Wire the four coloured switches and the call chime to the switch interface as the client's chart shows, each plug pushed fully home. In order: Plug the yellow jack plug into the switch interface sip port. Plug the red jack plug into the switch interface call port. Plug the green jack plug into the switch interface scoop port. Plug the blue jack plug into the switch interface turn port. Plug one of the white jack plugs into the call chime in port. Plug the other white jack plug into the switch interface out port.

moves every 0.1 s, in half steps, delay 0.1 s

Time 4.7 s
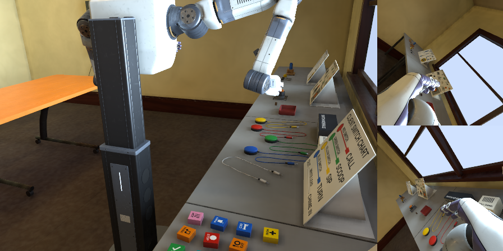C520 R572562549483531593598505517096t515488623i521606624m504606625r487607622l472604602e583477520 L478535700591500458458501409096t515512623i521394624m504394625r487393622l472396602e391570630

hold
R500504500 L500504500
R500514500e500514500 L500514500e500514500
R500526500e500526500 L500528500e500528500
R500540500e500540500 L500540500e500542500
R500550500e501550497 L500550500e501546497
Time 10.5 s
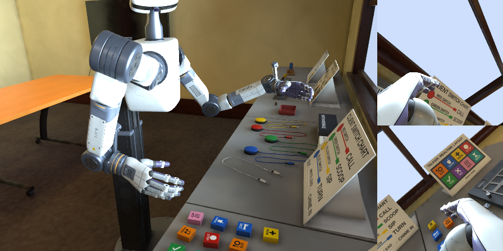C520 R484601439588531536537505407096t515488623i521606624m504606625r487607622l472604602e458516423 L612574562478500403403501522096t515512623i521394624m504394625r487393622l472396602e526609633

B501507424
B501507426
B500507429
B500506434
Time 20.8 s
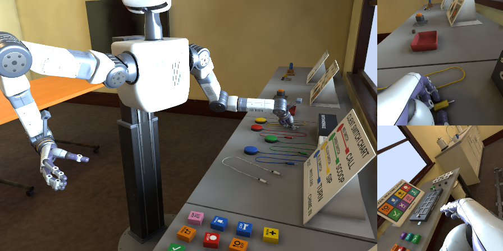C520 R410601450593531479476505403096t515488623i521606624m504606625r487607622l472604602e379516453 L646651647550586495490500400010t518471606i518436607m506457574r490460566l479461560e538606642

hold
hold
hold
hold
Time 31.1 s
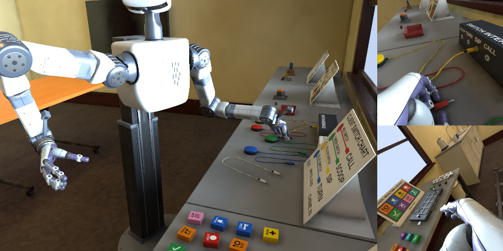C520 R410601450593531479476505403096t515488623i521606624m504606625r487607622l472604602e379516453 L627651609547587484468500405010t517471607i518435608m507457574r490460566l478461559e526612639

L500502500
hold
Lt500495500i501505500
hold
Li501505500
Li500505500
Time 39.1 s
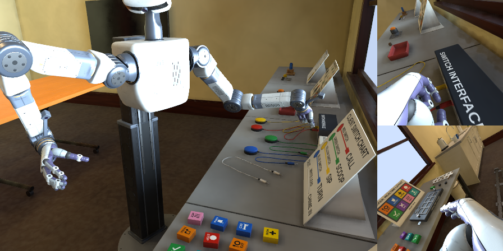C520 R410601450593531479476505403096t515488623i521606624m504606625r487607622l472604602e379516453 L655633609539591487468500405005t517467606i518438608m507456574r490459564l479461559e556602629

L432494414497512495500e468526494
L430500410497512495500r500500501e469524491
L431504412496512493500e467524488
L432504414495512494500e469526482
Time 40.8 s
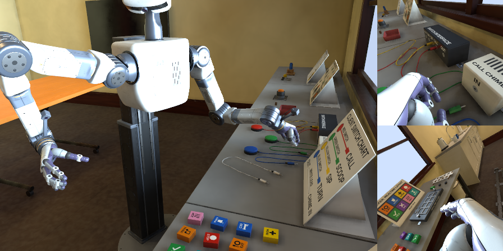C520 R410601450593531479476505403096t515488623i521606624m504606625r487607622l472604602e379516453 L622640566544586475451500413005t517467606i518438608m507456574r490459566l479461559e538616620

L533542481
L529544483i500499500
L519540488
L508530494e503500496
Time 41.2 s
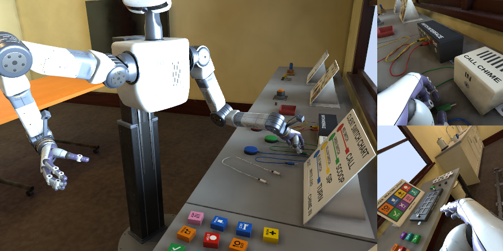C520 R410601450593531479476505403096t515488623i521606624m504606625r487607622l472604602e379516453 L628648562544586474450500413009t517470606i518435608m507456574r490459566l479461559e539617616

L500518500
hold
hold
hold
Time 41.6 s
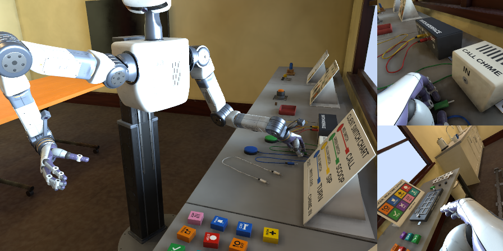C520 R410601450593531479476505403096t515488623i521606624m504606625r487607622l472604602e379516453 L628651562545586474450500413010t518470606i518435608m507456574r490459566l479461559e540617615

Lt500495501i501505500
Lt500495500
Li501505500
Li500505500
Li500505500
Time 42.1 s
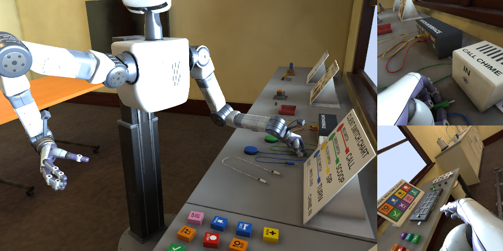C520 R410601450593531479476505403096t515488623i521606624m504606625r487607622l472604602e379516453 L628651562545586474450500413003t518466606i519441608m507456574r490459566l479461559e540617615

Lt500498500i500505500
Lt500500499i500502499
Lt500496498i501505497m500500498r500500497l500500498
L502500499m500500497
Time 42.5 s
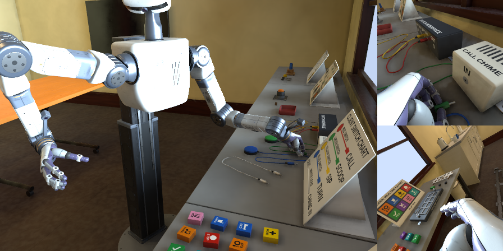C520 R410601450593531479476505403096t515488623i521606624m504606625r487607622l472604602e379516452 L628651562545586474450500413001t518466606i518443609m507456574r490459566l479461559e540617615

L502488499m500500497r500500497l501500497
L500472500m500500497r500500497
L500452500m500500497l501499498
L500440500m500500497r500500497l500500498
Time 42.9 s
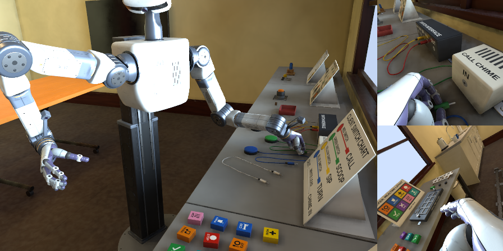C520 R410601450593531479476505403096t515488623i521606624m504606625r487607622l472604602e379516453 L628648562545586474450500413000t517466606i519444608m507456570r490460562l479461556e540616615

L502454499
Lm500500497r500500497l500500498
L500498500
hold
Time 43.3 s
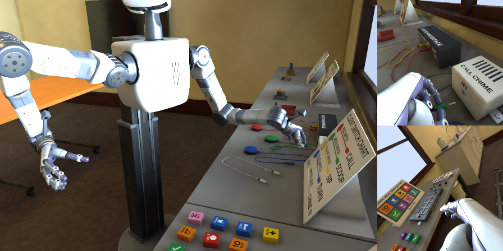C520 R410601450593531479476505403096t515488623i521606624m504606625r487607622l472604602e379516453 L628640562544586474450500413000t517466606i519444608m507456567r490460560l479461554e542616615

Lm500499499r499499499l500499499
L504496512t501494498i501506497
L508488534500498500500t501492496i502508495m500499499l500499499e505490527
L515476562501496502500m500500499r500499499l500499499e506484544
L521468586499492503500t501491496i501509496m500500498e506480555
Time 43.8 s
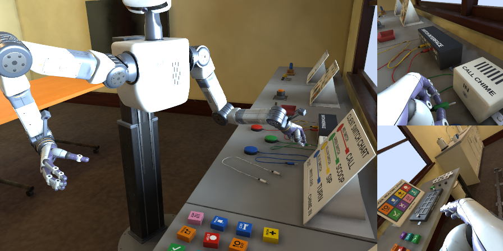C520 R410601450593531479476505403096t515488623i521606624m504606625r487607622l472604602e379516453 L628640563545586474450500413001t517465606i519444608m507455565r490459558l478459553e542615617

L526466599499492503500t501493497i501508497r500499499l500499499
L526468604501492502500t501496498i501505498r500499499
L530474604502492504500
L534484606502490504500i500504497m500500501e500476554
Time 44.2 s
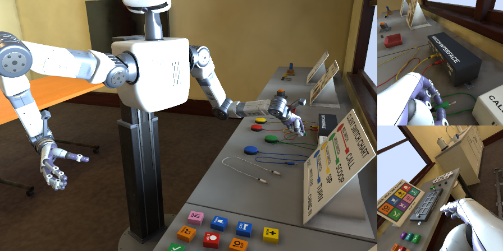C520 R410601450593531479476505403096t515488623i521606624m504606625r487607622l472604602e379516453 L632634580545586476454499411000t517465606i519445608m507455563r490458557l478458552e542611628

L538494606501490502500e498474550
L538502606503492501500r500500501l501501501e497476547
L538504606503492501500e498478539
L538504606503490501500e500478536
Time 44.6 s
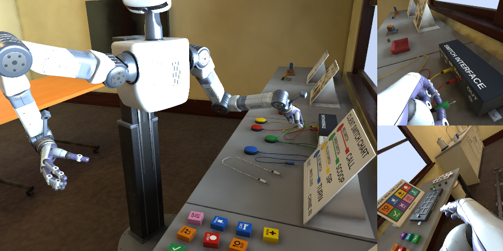C520 R410601450593531479476505403096t515488623i521606624m504606625r487607622l472604602e379516453 L640631604544587480460499408000t518465606i519445608m507455564r490457556l478458551e542606638

L540504605501490502500
L540504605501492502500
L540506605501492502500i501505497r500500499
L540504605501492502500t500495498i501506497l500499499e512474523
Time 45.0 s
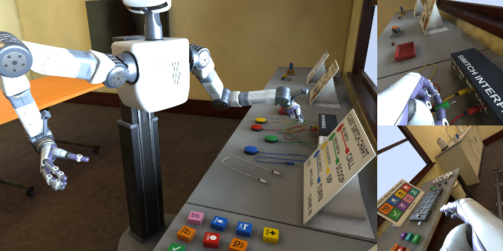C520 R410601450593531479476505403096t515488623i521606624m504606625r487607622l472604602e379516453 L647633625544588483465499406000t518465606i519445608m507455564r490458557l479459552e542602644

L543508602501490502500t500494497i501507496m500500499r500499499e521472519
L548514595503490501500t501493497i502508496
L551526570t501492496i502508495
L553536538t501491496i502509495
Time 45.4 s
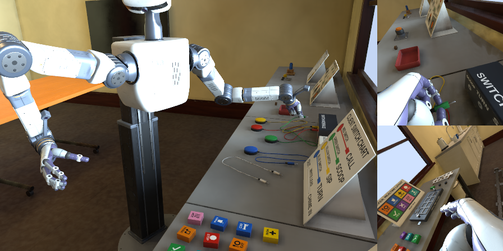C520 R410601450593531479476505403096t515488623i521606624m504606625r487607622l472604602e379516453 L655634645544589486471499404000t518465606i519445608m507455563r490457556l478458551e546597647

L546538511
L534532496
L521520492
L510510493t501493497i501508495r499500499
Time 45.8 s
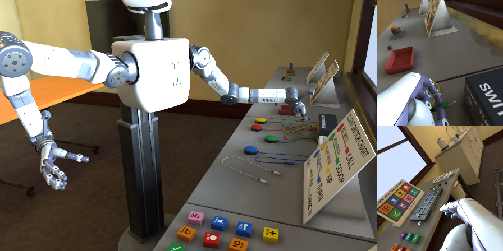C520 R410601450593531479476505403096t515488623i521606624m504606625r487607622l472604602e379516453 L664641650544589487472500404000t518465606i520445608m507455563r490457556l478458551e553596643

L503502496t500496498i500505497
hold
Lm500500501r500500501
Li500504497
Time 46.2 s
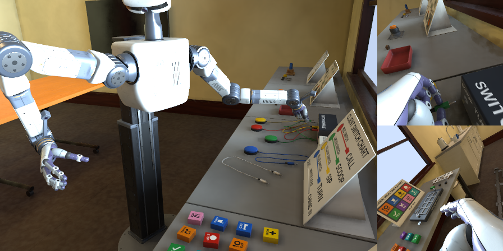C520 R410601450593531479476505403096t515488623i521606624m504606625r487607622l472604602e379516453 L666642649544589487472500404000t518465606i520445608m507455563r490457556l478458551e554596641

Ll500501501
hold
L500500500499500503500
L507500496502502508500
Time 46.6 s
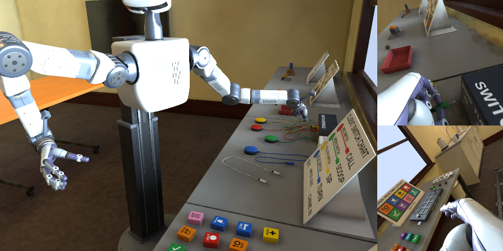C520 R410601450593531479476505403096t515488623i521606624m504606625r487607622l472604602e379516453 L666642649544589487472500404001t517465606i519445608m507455564r490457557l478459552e554596641

L516498492505504513500
L521498492506506512500
L519498493505504511500
L514500493
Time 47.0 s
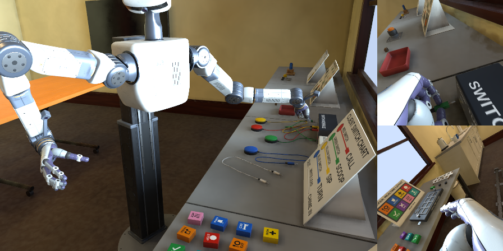C520 R410601450593531479476505403096t515488623i521606624m504606625r487607622l472604602e379516453 L668642648538592488470500405001t517465606i519445608m507455564r490457557l478459552e559594639

L514498493
L513500495
L513500495
hold
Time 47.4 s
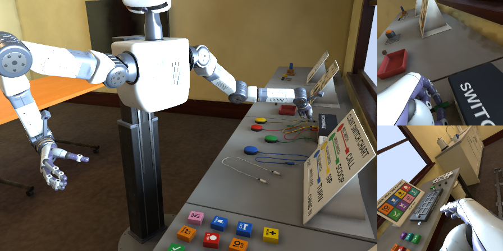C520 R410601450593531479476505403096t515488623i521606624m504606625r487607622l472604602e379516453 L670642647535593489469500405001t517465606i519445608m507455564r490457557l478459552e562592636

Li501505497l501500500
Lt501495498i501506496
Li501507496r500500499l501499499
Lt502493498m500500499
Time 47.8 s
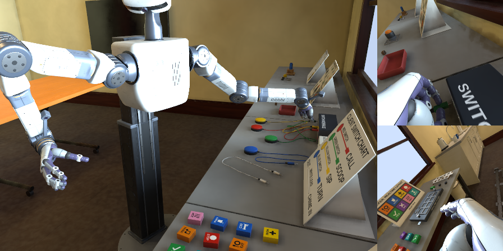C520 R410601450593531479476505403096t515488623i521606624m504606625r487607622l472604602e379516452 L671642647535593489469501405000t517465606i519444608m507455564r490457557l478459552e563592635

Lt502493497i502508495
Lt502492496i502509495
L504500498t503486493i503514491m500500501
L505500497t503479487i504520485
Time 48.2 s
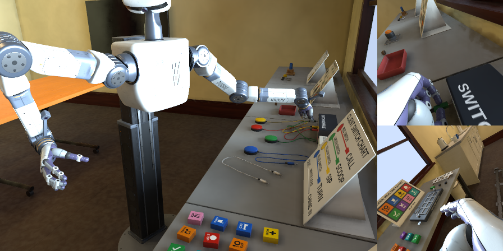C520 R410601450593531479476505403096t515488623i521606624m504606625r487607622l472604602e379516453 L671642647535593489469501405000t517465606i519444608m507455563r490457556l478458551e563592635

L507498496
L511498495t504478487i505521484m500500499
L515498495
L519500493
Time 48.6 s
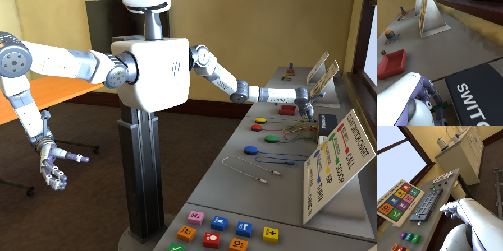C520 R410601450593531479476505403096t515488623i521606624m504606625r487607622l472604602e379516453 L672642646535593489469501405000t517465606i519445609m507455564r490457556l478458551e564592635

L521498492
L522500491
L522500491
hold
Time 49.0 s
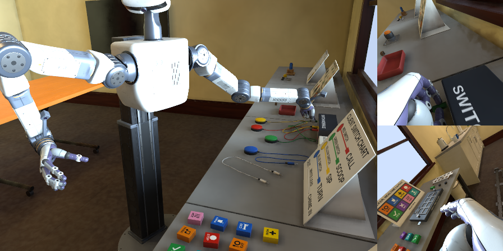C520 R410601450593531479477505403096t515488623i521606624m504606625r487607622l472604602e379516452 L674642646535593489469501405000t515464606i518445609m507455563r490457556l478458551e566591632

L509500495
L504500498
L500500500
L496500500
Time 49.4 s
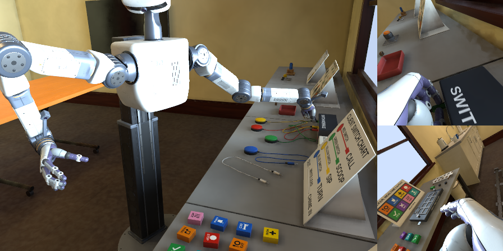C520 R410601450593531479476505403096t515488623i521606624m504606625r487607622l472604602e379516453 L674642645535593489469501405000t515464606i518444609m507455563r490457556l478458551e566591632

L494500501
hold
Lt503483490i504518487r500499499l500500499
hold
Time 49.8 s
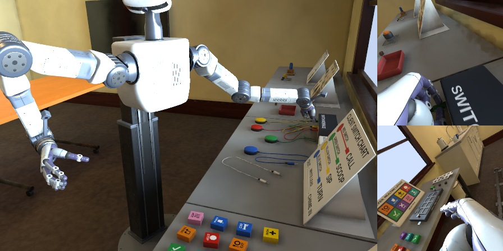C520 R410601450593531479476505403096t515488623i521606624m504606625r487607622l472604602e379516453 L674642645536593489469501405000t516464606i518445609m507455563r490457556l478458551e565591633

Lt503481488i504519485
Lt502484491i503516489
L500500500t501494497i501506497
Lt500501500i500499500
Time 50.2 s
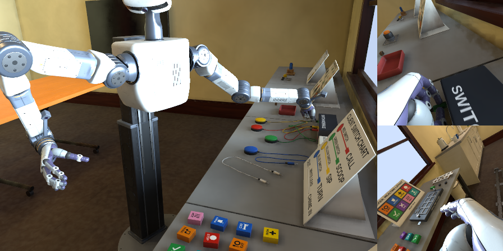C520 R410601450593531479476505403096t515488623i521606624m504606625r487607622l472604602e379516453 L674642645535593489469501405000t516464606i519444609m507455563r490456555l478458550e565591633

L501498502t500504501i499497500
L501496502t500505501i499496500
Lt500504500
L501498502t501501499i500496499m500501502r500501502l500501501
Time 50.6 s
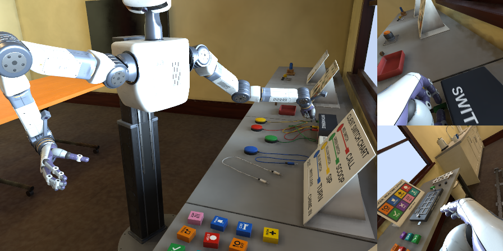C520 R410601450593531479476505403096t515488623i521606624m504606625r487607622l472604602e379516453 L674642646535593489469501405004t516467607i518442609m507455563r490456555l478458550e565591633

Lt501498499m500501506r500503506l500501503
Lt501498500i500499499m499501508r500502504l501502506
Lm499501507r500502506l501501504
L497488499m500500505r500501505l501502504
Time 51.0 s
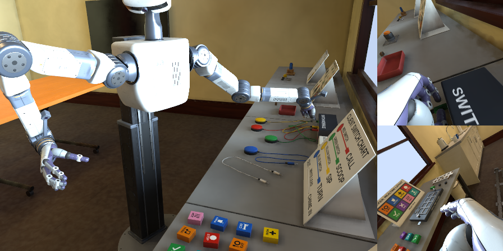C520 R410601450593531479476505403096t515488623i521606624m504606625r487607622l472604602e379516453 L674641646536593489469501405005t517467606i518438608m506457569r490459560l478460554e566591633

L490468498l501501503e492492524
L474452484m500500502
L452452455m500500502r500500502l500500502
L435464425
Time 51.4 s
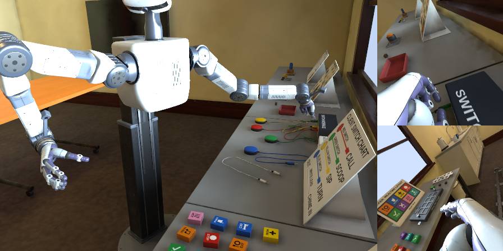C520 R410601450593531479476505403096t515488623i521606624m504606625r487607622l472604602e379516453 L672636645536593489469501405004t517467606i518439608m507457573r490460565l479461558e564590637

L429482408499500498500
L430496401496498497500l500500501
L429502399496498497500e464538487
L428502397498498496500e470536484
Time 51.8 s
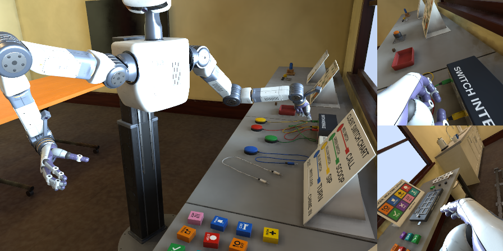C520 R410601450593531479476505403096t515488623i521606624m504606625r487607622l472604602e379516453 L658631626537592489470500405004t517467606i518439608m507457574r490460566l479461559e555597639

L428502397498498496500e473534478
L429502395497498495500e476536470
L429502395e477534464
L430502397498498496500e481534458
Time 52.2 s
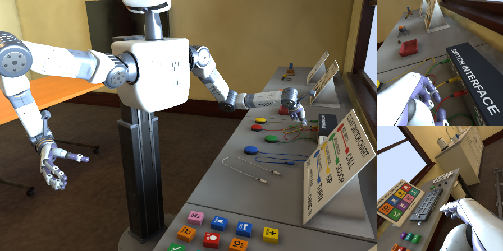C520 R410601450593531479476505403096t515488623i521606624m504606625r487607622l472604602e379516453 L646631609540591488471500404004t517467606i518439608m507457574r490460566l478461560e550604634

L430500397498498496500e483532453
L427502396498498496500e484532450
L427502396498498496500e484530446
L429502399498498496500e485528443
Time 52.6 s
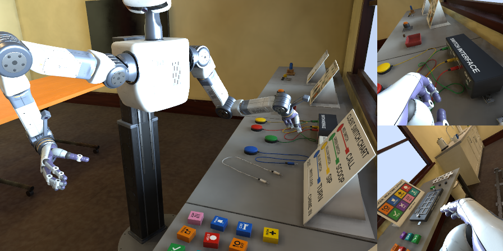C520 R410601450593531479476505403096t515488623i521606624m504606625r487607622l472604602e379516453 L632631589543589488472500404004t517467606i518439608m507457574r490460566l478461560e546610626

L431500398497500495500e485526438
L431502398497500495500
L431504398498498496500e461534414
L429508399498498496500e435538394
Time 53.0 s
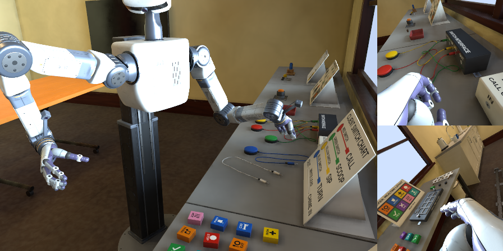C520 R410601450593531479476505403096t515488623i521606624m504606625r487607622l472604602e379516453 L617632566547587487473500404004t517467606i518439608m507457574r490460566l478461560e543615614

L430516401498498496500e417536389
L436524409e431524412
L446532424
L458532443
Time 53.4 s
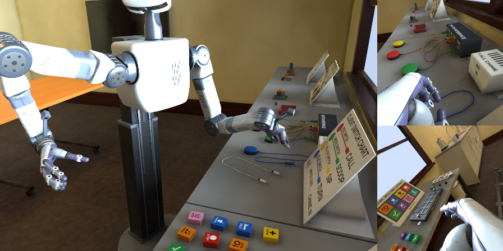C520 R410601450593531479476505403096t515488623i521606624m504606625r487607622l472604602e379516453 L604635547549586487474500403004t517467606i518439608m507457574r490460566l478461560e531622594

L470528459
L480518474
L491508487
hold
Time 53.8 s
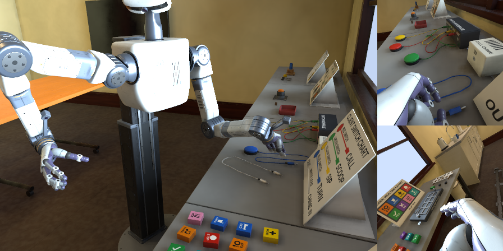C520 R410601450593531479476505403096t515488623i521606624m504606625r487607622l472604602e379516453 L598640540549586487475500403004t517467606i518439608m507457574r490460566l478461560e526622588

hold
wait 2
L514516497t500504500i499497500
L529530494
L537544493
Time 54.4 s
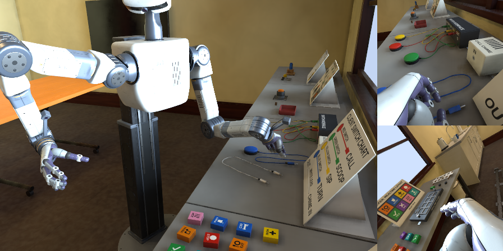C520 R410601450593531479476505403096t515488623i521606624m504606625r487607622l472604602e379516452 L599640540548586487474500403004t517467606i518439608m507457574r490460566l478461560e526622587

L533546494499502498500
L521542496
L510530497
L502516499e504498503
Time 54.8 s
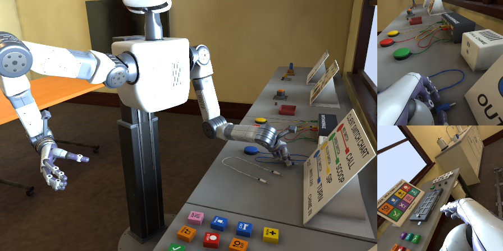C520 R410601450593531479476505403096t515488623i521606624m504606625r487607622l472604602e379516452 L605649538549586487474500403009t517471606i517436608m507457574r490460566l478461560e528622586

Le504498504
hold
hold
Lt500495500i500505500
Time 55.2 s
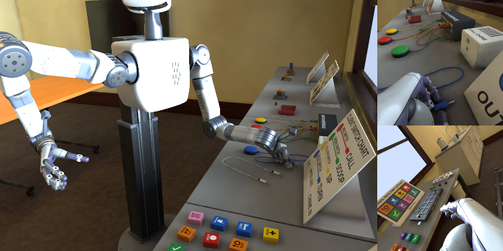C520 R410601450593531479476505403096t515488623i521606624m504606625r487607622l472604602e379516453 L606651538549586486474500404009t517471606i518436608m507457574r490460566l478461560e528622587

hold
hold
Li501505500
Lt500499500i501505500
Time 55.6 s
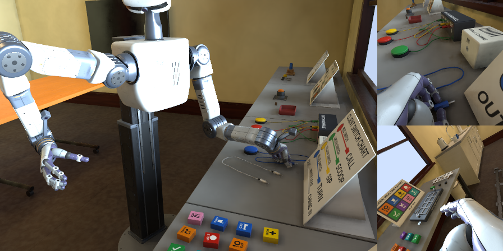C520 R410601450593531479476505403096t515488623i521606624m504606625r487607622l472604602e379516453 L606651538549586486474500404003t517466606i518440608m507457574r490460566l478461560e528622587

Lt500498500i501505500
Lt500501499i500501499m500500499
Lt500498498i500502498m500500497r500500497l501499498
L500500500
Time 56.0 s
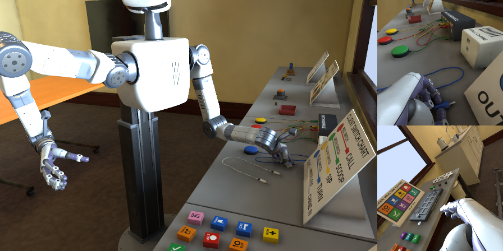C520 R410601450593531479476505403096t515488623i521606624m504606625r487607622l472604602e379516453 L606651538549586486474500404001t517466607i519443609m507457574r490460566l478461560e528622587

L500488500m500500497r500500497l501500497
L500474500t500498500m500500497r500500497l500500498
L502452499m500500497l500500498
L502440499r500499498l500499498
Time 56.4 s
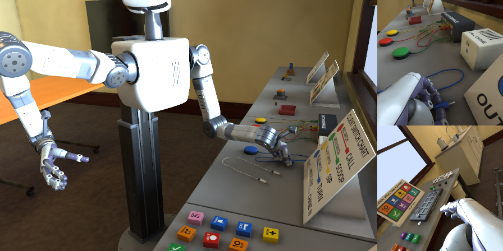C520 R410601450593531479476505403096t515488623i521606624m504606625r487607622l472604602e379516453 L606648538549586486474500404001t517466606i519443608m507457570r490460562l479461556e528622587

L500454500
hold
hold
hold
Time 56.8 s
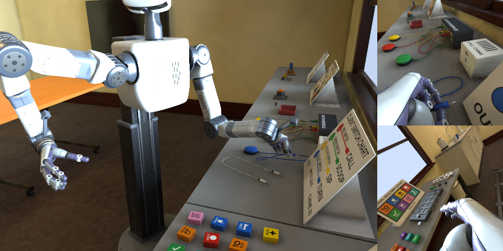C520 R410601450593531479476505403096t515488623i521606624m504606625r487607622l472604602e379516453 L606640538549586486474500404001t517466606i519443608m507457569r490459561l479460555e530621586

hold
L514492522t501498499i500503499m500499499
L528482546501500502500t501497498r500499499l500500499e520500535
L545472576m500499498r500499498e527498554
L552468590501502502500t501496498i501504498m500500498l500499498e530496563
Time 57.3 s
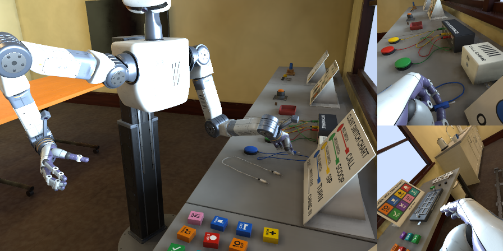C520 R410601450593531479476505403096t515488623i521606624m504606625r487607622l472604602e379516453 L609638544549586487474500404001t518466606i518443608m507456568r490459560l479460554e531621588

L557468599m500500498r499499498e515498555
L556470602501502502500m500500498e506500546
L554476603
L551484606501502502500r500500499l500500499
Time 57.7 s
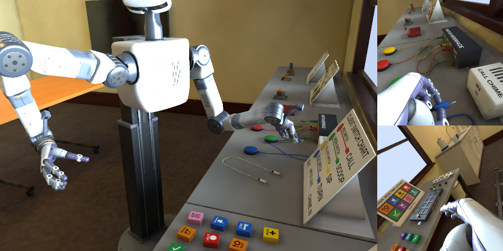C520 R410601450593531479476505403096t515488623i521606624m504606625r487607622l472604602e379516453 L619632563547587486472500404001t518465606i519444608m507456565r490458558l478459553e534621599

L551494609
L550500612501500502500e508486570
L549504610501500502500e508484570
L549504610e508482565
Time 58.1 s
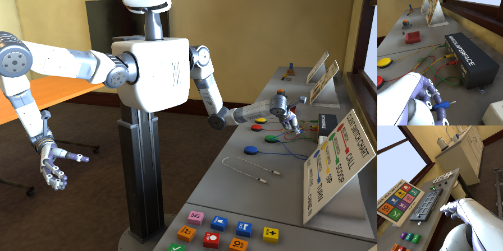C520 R410601450593531479476505403096t515488623i521606624m504606625r487607622l472604602e379516453 L629631585546588486472500404001t518465606i519444608m507456565r490458557l478459552e536619611

L547504611501502502500e507482562
L548504612e507480557
L548504612t500495498i500505498m500500499r500499499e507478555
L549504610501500502500e509476549
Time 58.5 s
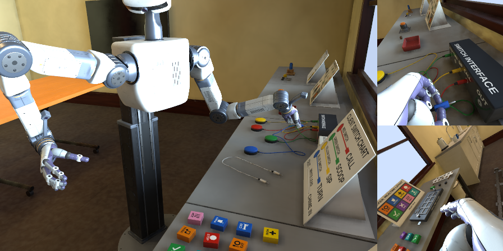C520 R410601450593531479476505403096t515488623i521606624m504606625r487607622l472604602e379516453 L637632604545588486471500404001t518465606i519444608m507456565r490458557l478459552e537615623

L547504611503502501500t501494497i501506497m500499499l500500499e513474547
L549504610503502501500t501493497i501507497m500499499e515474544
L551510604t501492496i501508496r500500499e521474537
L556516593501500502500e531472525
